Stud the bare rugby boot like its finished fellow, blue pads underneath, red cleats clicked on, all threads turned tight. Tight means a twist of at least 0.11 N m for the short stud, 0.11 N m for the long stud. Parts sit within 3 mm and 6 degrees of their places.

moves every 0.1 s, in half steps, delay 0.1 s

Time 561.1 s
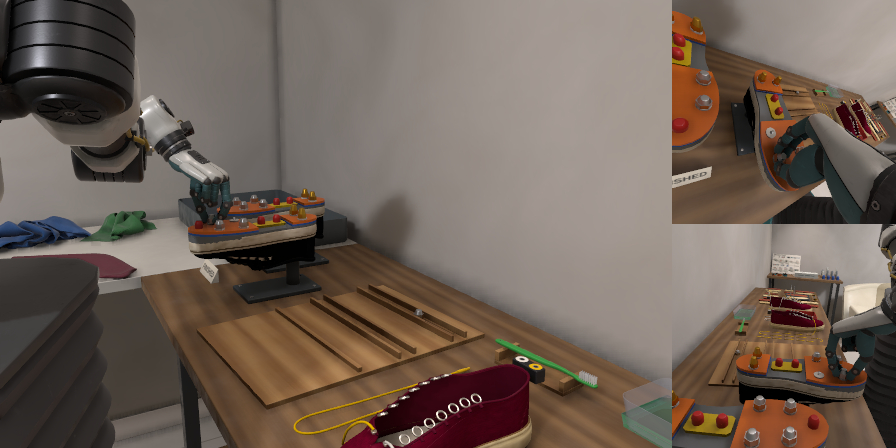C514 R439561524501600500597499476009t513533624i524556625m506559625r490542556l478542551e420519450

Rt502509498i499497499m500495498r500501500
Rt500499500i500501500m500501500r500499500
Rt499498500i500502500m500503500r500499500
Rt499497500i500504500m500504500
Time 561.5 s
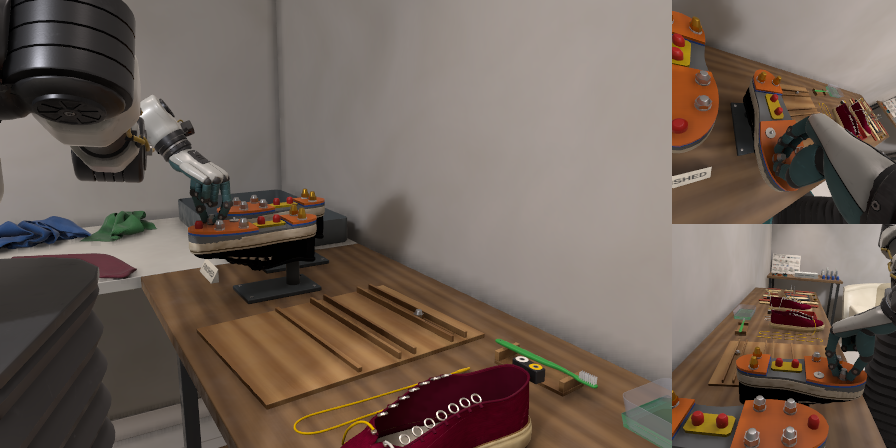C514 R439561524501600500597499476011t513532624i524557625m506559625r490543556l478542551e420519450

hold
Rm500502500
hold
hold
R499496497502482501500i500502500m500501500r500500501l500500501
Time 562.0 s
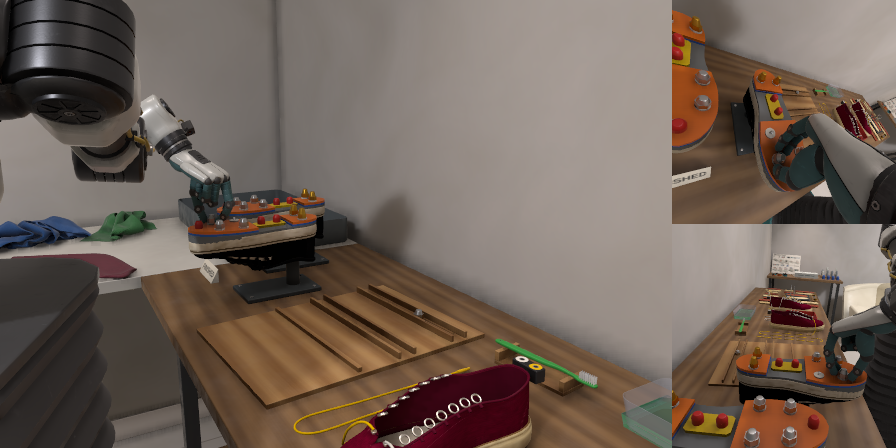C514 R439561524500600500597500476018t513529624i524561625m506563625r490542556l478542551e420519450

R499496497502456501500t501500500r500500503l500499504
R497498497500438500500t502500500i500502500r500499504l501497504
R499496497501426498500
R499496497501410498500l501499503
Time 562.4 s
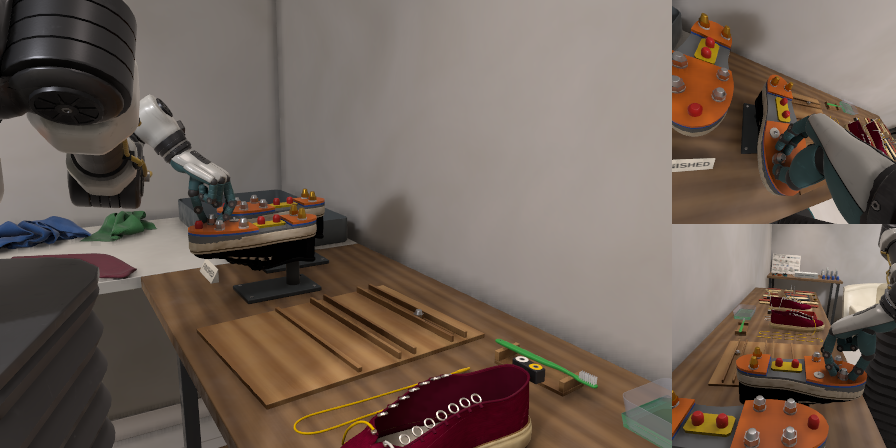C514 R439561524499600500600501507020t514529624i524563625m506564625r490541560l478540554e419533443

R499498496500396500500r500500502l500500502
R499498497500386500500l500500503
R499496497501384498500i500501500r500500502
R499496497501382498500r500500502
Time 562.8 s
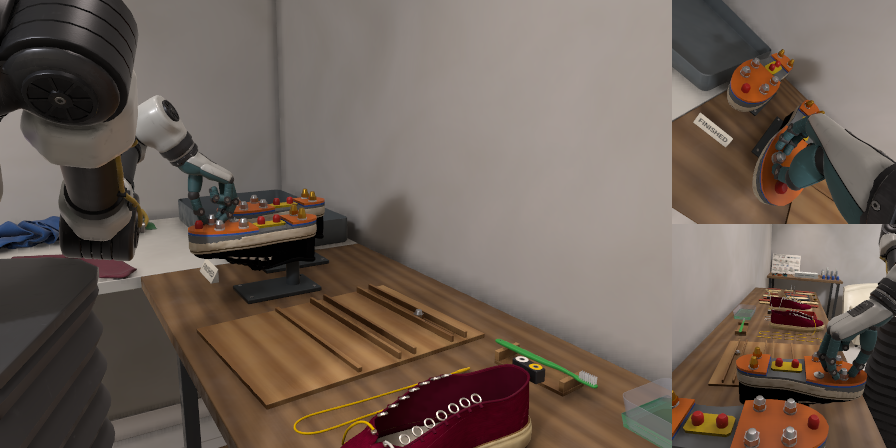C514 R439561524499600500576501564020t514529624i524563625m506564625r490541562l478539557e421544434

R499496497501380498500r500500502l500500501
R498496499500380500500r500500502
R498496499502380501500r500500502l500500501
R499496497500382500500
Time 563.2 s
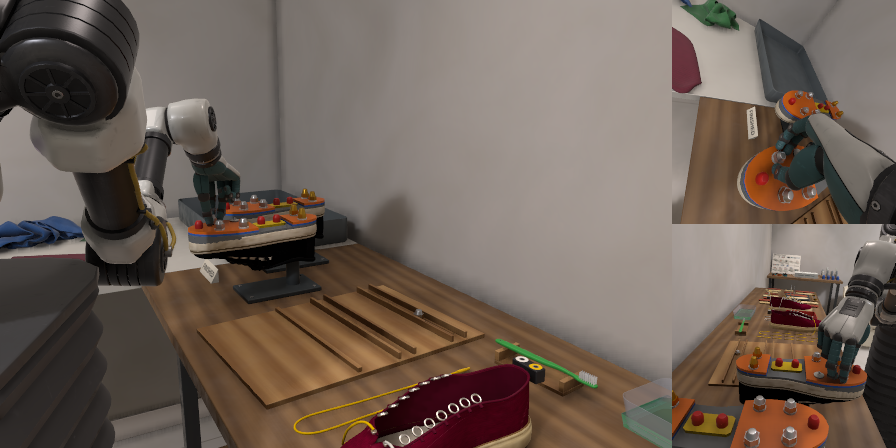C514 R439561524500600500493500600020t515529624i524564625m506564625r490541564l478539558e437551432

R499496497500382500500
R499496497499382502500l501500500
R499496497499392502500
R499494497499432502500
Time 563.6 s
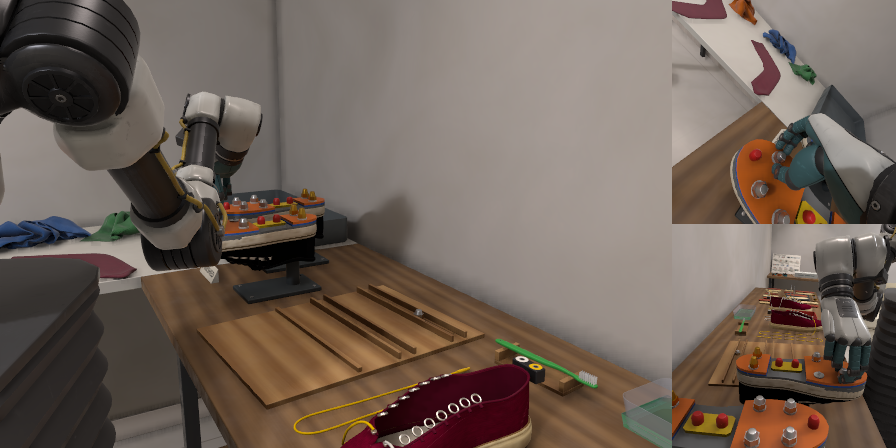C514 R439561524501600501428500570020t515529624i524564625m506564625r490541565l478539559e448545438

hold
hold
hold
R499498496500500500500t500501500m500499500r500500501l500500501
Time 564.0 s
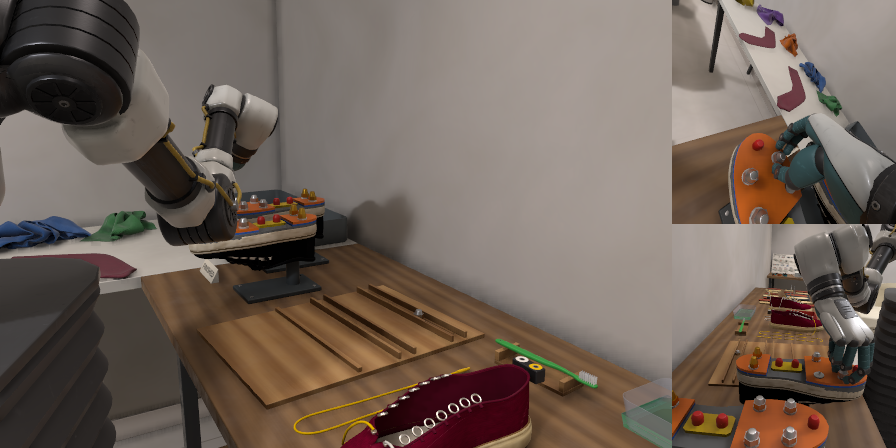C514 R439561524500600501411500546020t515529624i524564625m506564625r490541565l479539559e451540442

R499498497t500505500i500496500m500495500
hold
Rt500504500m500495500
Rt500499500i500496500m500500499
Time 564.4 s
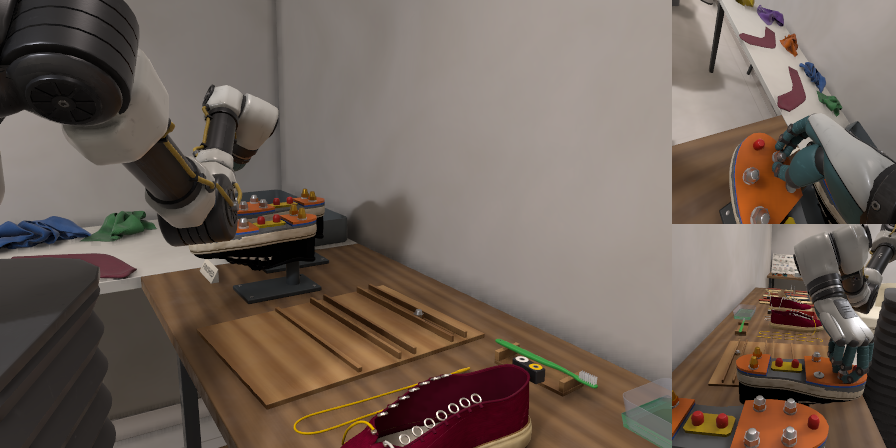C514 R439561524500600501411500545013t515532625i524561625m506560626r490541566l479539560e451540442

Rt500505499i499499500m500498499l500500499
Rt501514495i498495498m500494497r500500497l500500498
Rt502521493i498493497m500490496l501500497
Rt502516495i499494498m500493497r500500497
R499496497500528500500i499493498m500493497r500500497l501501497
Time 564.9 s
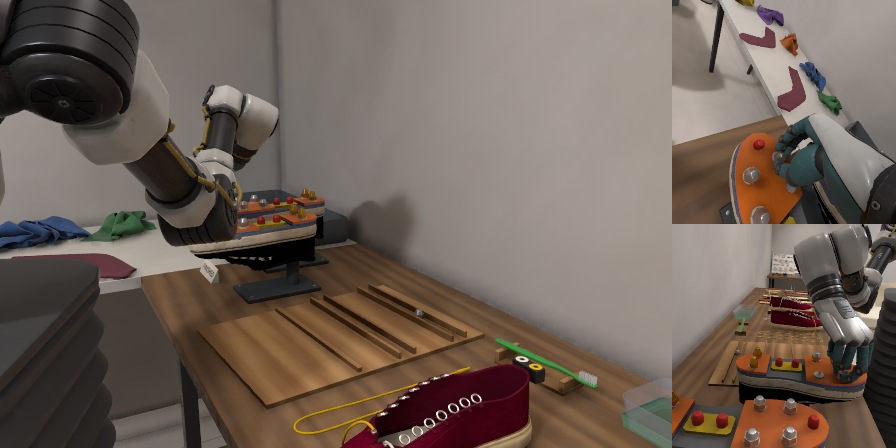C514 R439561524500600500411500546010t515535624i524561625m506559625r490541563l479539557e451540442

R497496497498574499500r500500497
R497496497500606500500r500500497l500500498
R497496497500618500500t502516494i498491497m499492497r500500497l500500498
R497496497500618500500t503518493i498490496m499491496l500500498
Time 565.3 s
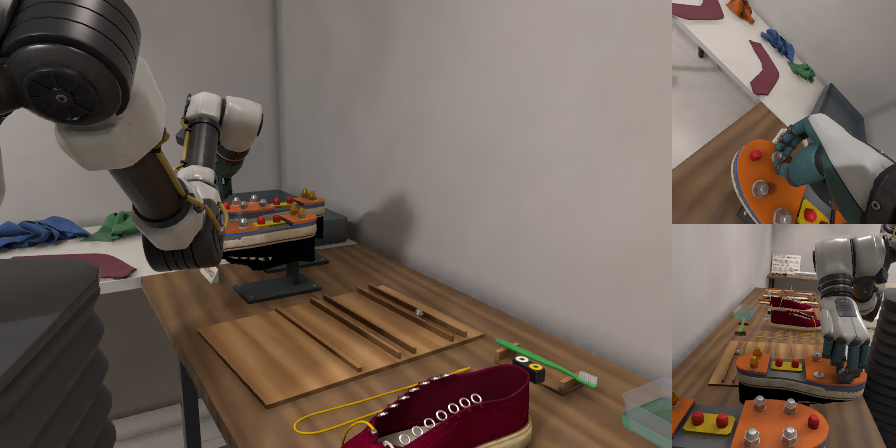C514 R439561524499600500455500589010t515535624i524561625m506559625r490541560l479539554e444550434

R498496499501618498500t503520492i498489496m499490496r500501497l500501498
R499496497501620498500l500501498
R499496497499618497500m500492496
R498496499499620497500t503520492r499501498l500501499
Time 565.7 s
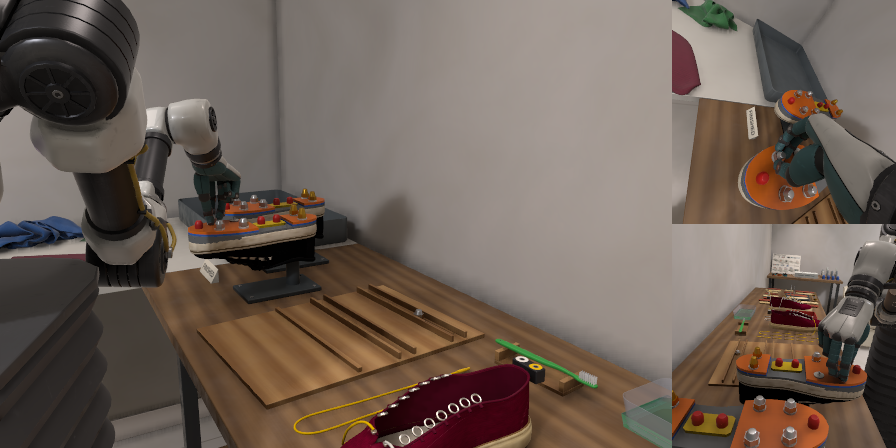C514 R439561524499600500526500597008t515535624i524561625m506557624r490541557l479540552e430551431

R498496499499618497500
R498496499501618498500
R498496499501616498500
R500496500498606499500
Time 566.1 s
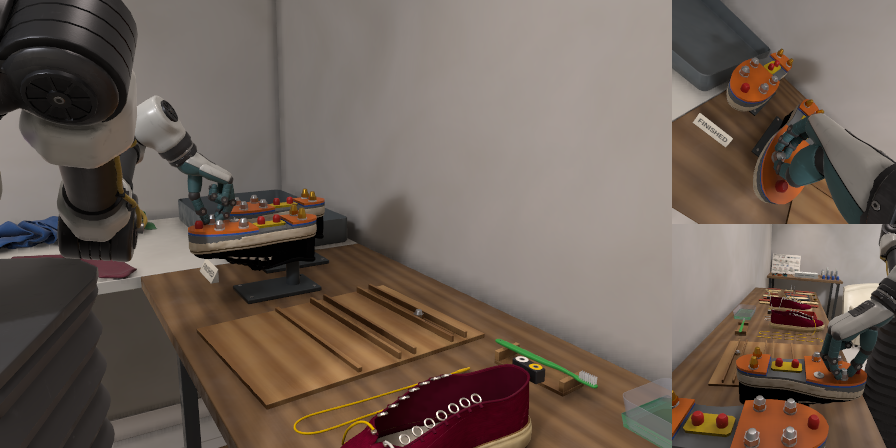C514 R438561524499600501593500538009t514535624i524560625m506557624r490542556l478541551e419539438

R501496498498588499500
R501494498498576499500
R501494498500566500500
R501494496500542500500
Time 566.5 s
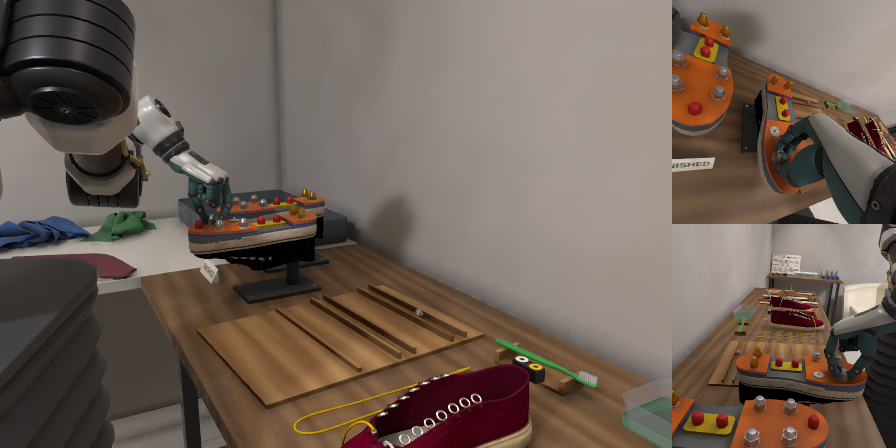C514 R438561524500600501599500483009t513535624i524559625m506558624r490542556l478541551e420523448

Rt506521493r500501500l500501499
hold
hold
hold
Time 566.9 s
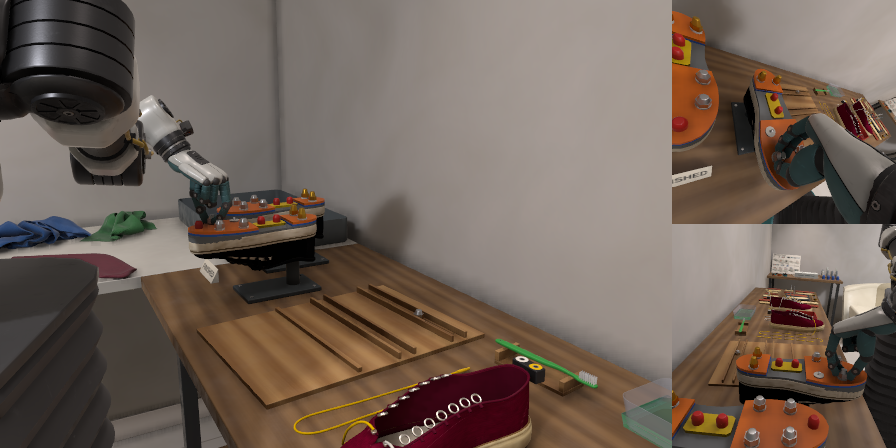C514 R438561524500600501597500476009t514535624i524560625m506557624r490543556l478542551e420520450

hold
Rt503512496i499495498m500496498
Rt500501500i500499500m500499500
Rt500498500i500502500m500502500
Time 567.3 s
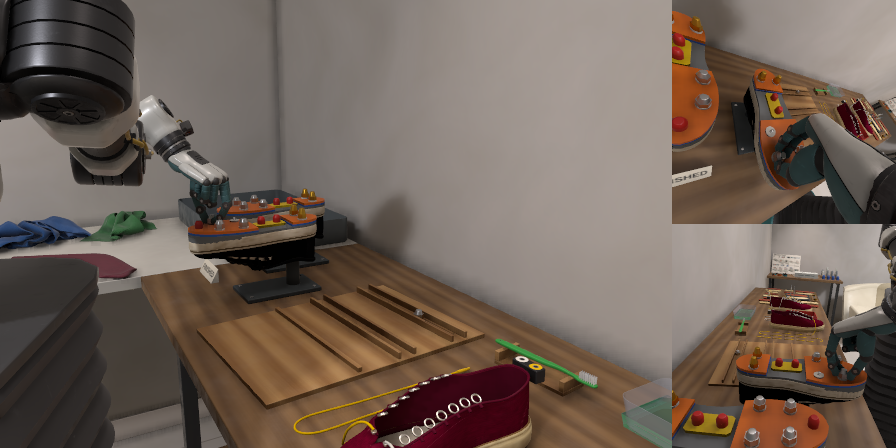C514 R438561524500600501597500476010t513534624i524560625m506558624r490543556l478542551e420520450

Rt500496500i500504500m500504500
Ri500504500m500504500
Ri500501500
hold
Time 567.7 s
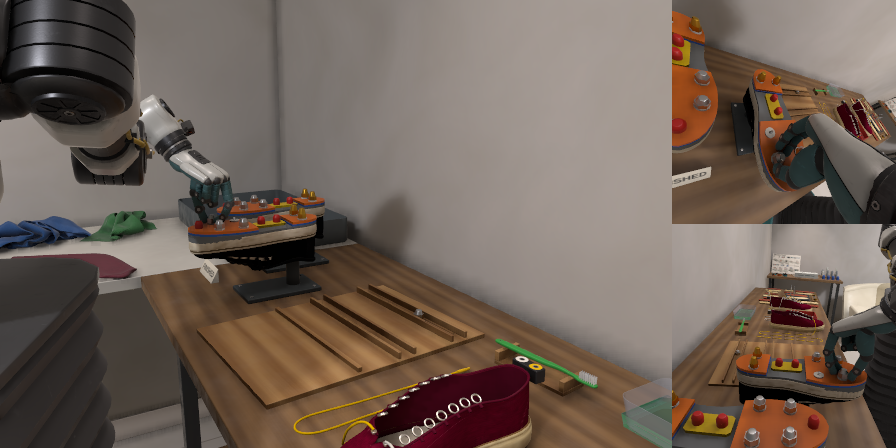C514 R439561524500600501597500476018t513530624i524564625m506562625r490543556l478542551e420520450

hold
R499496497500488500500
R499496497500462500500
R499498497500440500500
R499498497500428500500
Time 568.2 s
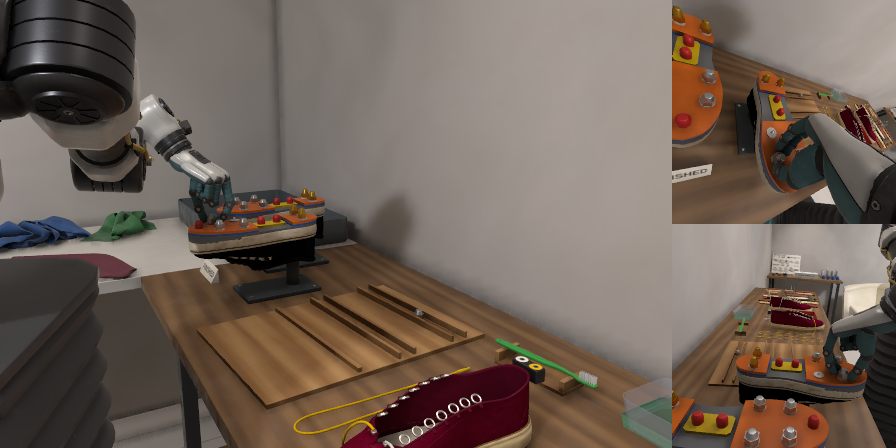C514 R439561524500600500599500486017t513530624i524562625m506562625r490543556l478542551e420524448

R499496497500414500500t500499500m500501500
R497498497500398500500
R499498497501388498500
R499496497501382498500t501500500r500499502l500499501
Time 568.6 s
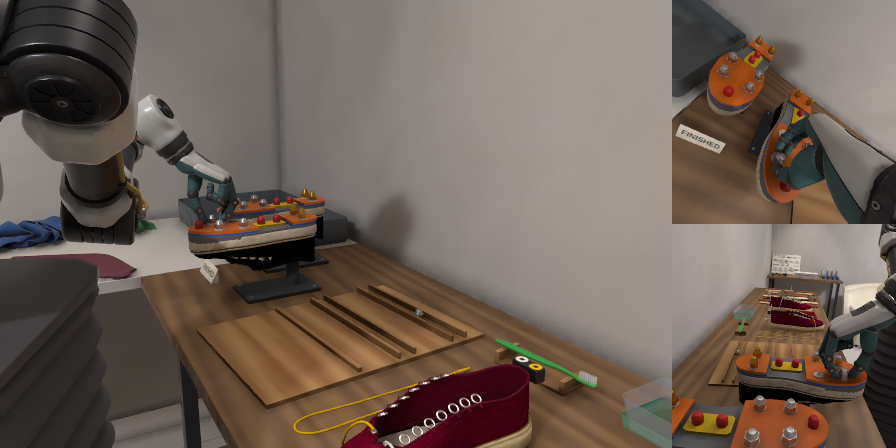C514 R439561524499600500590501544018t513529624i524562625m506562625r490543556l478542551e419540438

R501496498501380498500
R501496498503382499500
R498496499502382501500i500501500m500501500r500500502l500500501
R496496499500380500500l501500501
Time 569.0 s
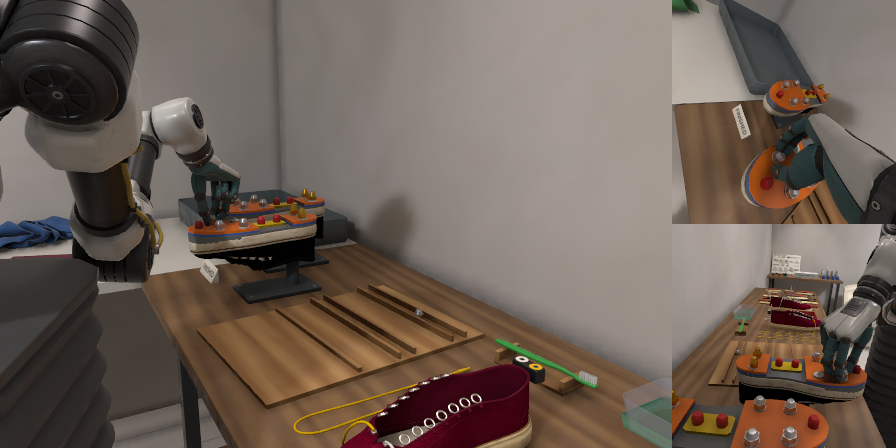C514 R439561524500600500519500598019t514529624i524563625m506563625r490542558l478541552e431551431

R496496499500380500500r500499502l501500501
R499496497500382500500r500499503l500500501
R499496497499380502500r500500502l500500502
R499496497499384502500r500500502
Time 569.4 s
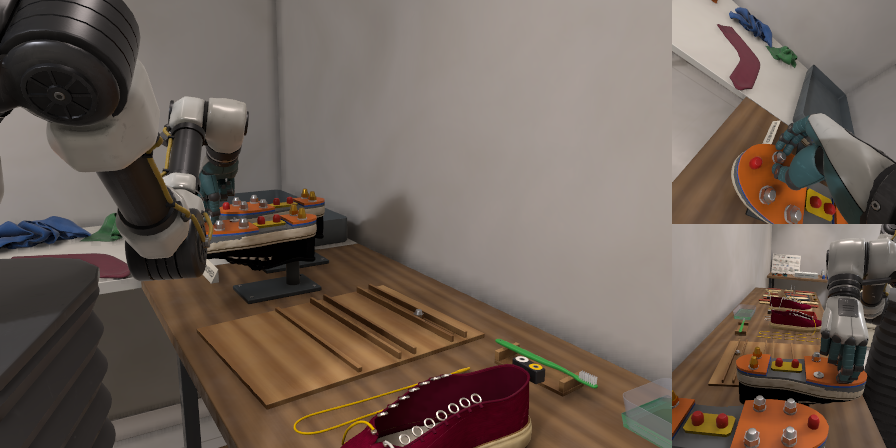C514 R439561524501600501440500580019t515529624i524563625m506564625r490541561l478541553e448546437

R499496497499422502500
R499496496499466502500l500500501
Rr500499501l500500501
R499496496
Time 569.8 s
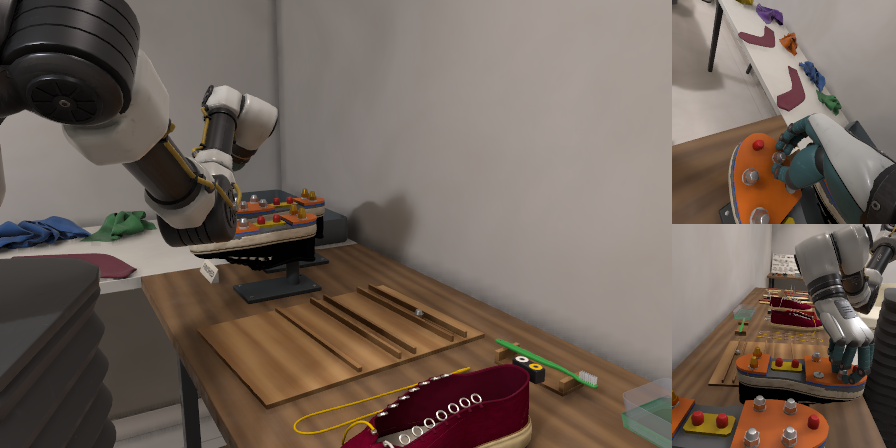C514 R439561524500600501411499545019t515529624i524563625m506564625r490541562l478541555e451540442

Rr500500501l500500501
Rt500505500i500497501m500496501r500500503l501498504
Rr500500503l501498504
Ri500496500m500496500
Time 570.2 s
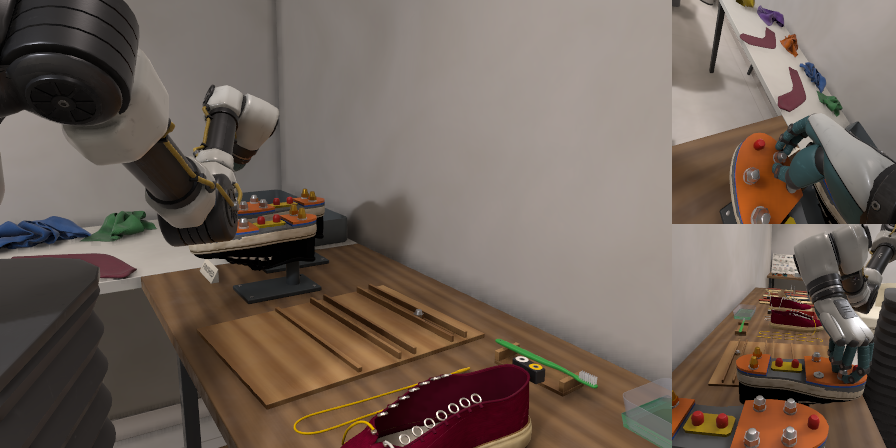C514 R439561524500600500411499545015t515532625i524562626m506561626r490540565l478539558e452540442

Rt500499500i500494500m500494500
Ri500494500m500499500
Rt501505499i499498499m500498499
Rt502516496i499496498m499495497r500500498l500500498
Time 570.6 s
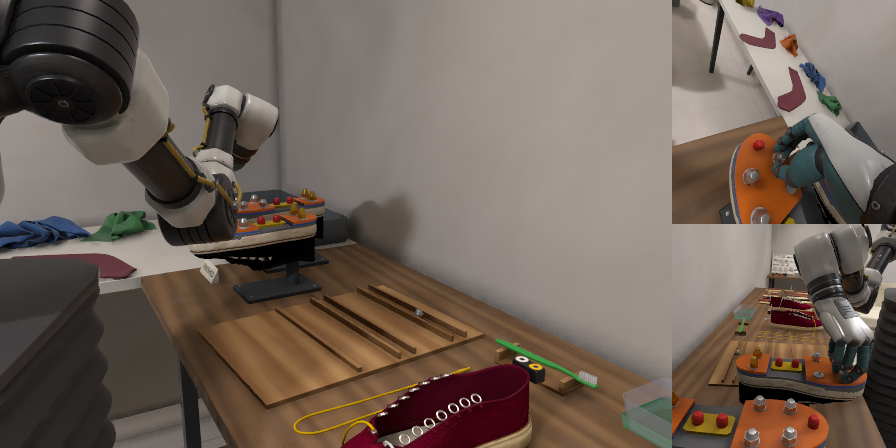C514 R438561524500600500411499545014t515530625i524558626m507559626r490540566l478539559e451540442

Rt503523492i498493496m499491495r500500497l501500497
R499496497500520500500t502518494i499493497m499493496
R498496499500564500500i498492497m500492496r500500497l501501497
R496496499500602500500t501516495i498491497r500500497
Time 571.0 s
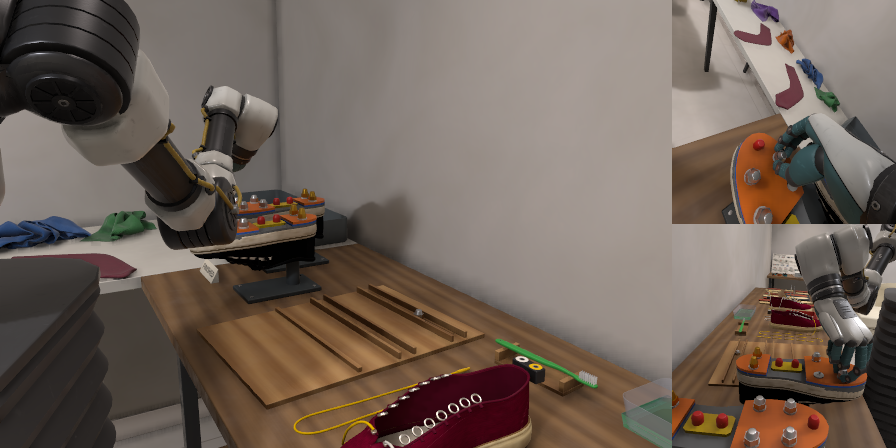C514 R439561524500600500420500561010t515534624i524559625m506559625r490540563l479539556e450543439

R496494499500618500500t501517494m500491497l500500498
R498494499500618500500t501519493i498490496m500490496r500500497l500500498
R498494499501618498500t502522492i498489496m499489495l500500498
R500494500501620498500t502523491r500501497l500501498
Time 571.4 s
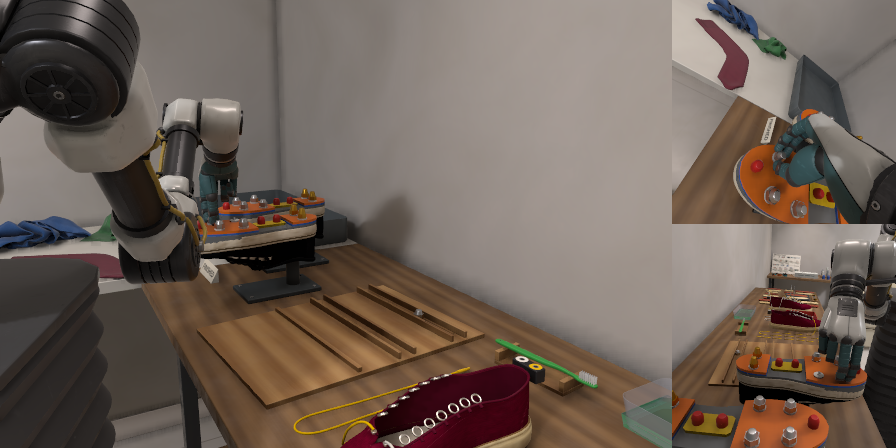C514 R439561524499600500490500600010t515534624i524559625m507559625r490540559l479540553e435551432

R500494500501620498500l500501498
R500494500499620497500m500489495r500501498
R500494500499618497500
R501494498499618497500t503521493i498491497m500490496r500501499l500501499
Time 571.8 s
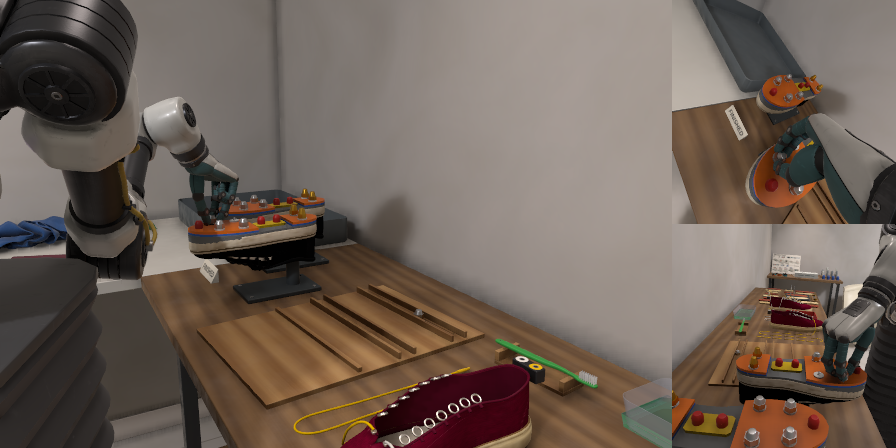C514 R438561524499600500567501574010t514534624i524557625m506559625r490541557l478541551e421546433

R501494498501618498500t503519493i498493497m499491496
R501494496501608498500t503518494i498494498r499501499
R501494496500590500500t504520493i498494498m499489495r499501499
R502494494500576500500t505522492i498493498m499488495
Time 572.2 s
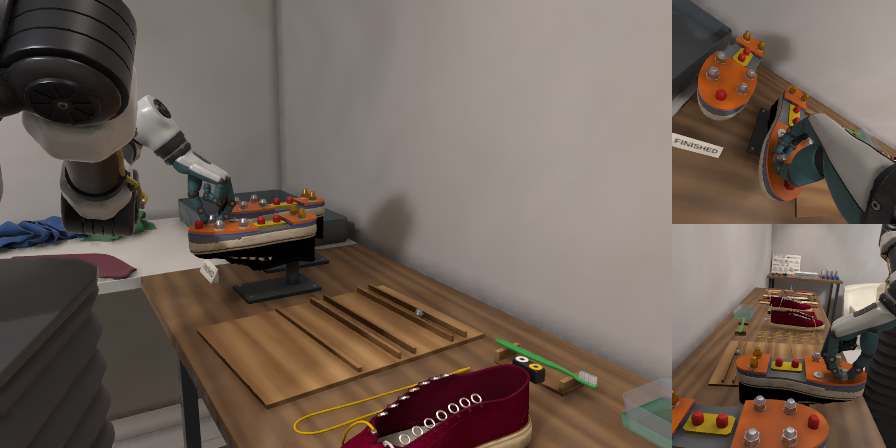C514 R438561525500600501600500510009t512534624i524556625m506560626r490542556l478542551e419532443

R502494494500570500500t506523491i498493497m500487494
R500494494498548499500r500501500
R500494494497522501500
hold
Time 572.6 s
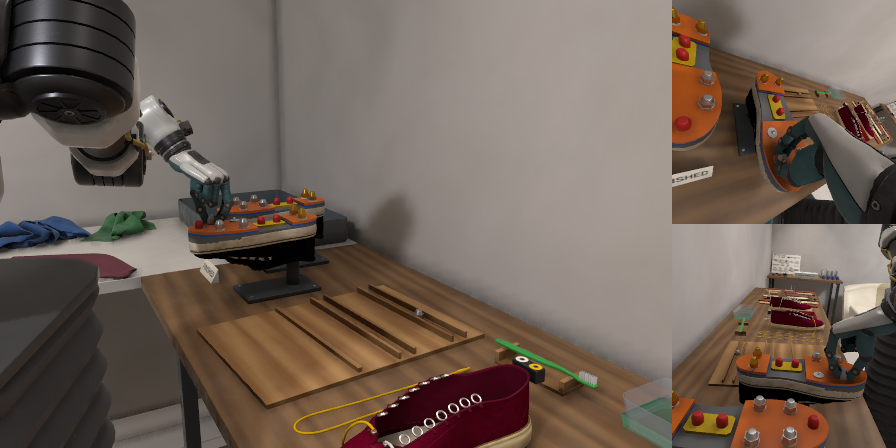C514 R439561525501600500597499476009t512534624i523556624m507560626r490543556l478542551e420519450

hold
Rt507520493i499494498m498488495
Rt503509498i499498499m499495498
Rt500499500i500501500m500501500
R500494494t499497500i500503500m501503500
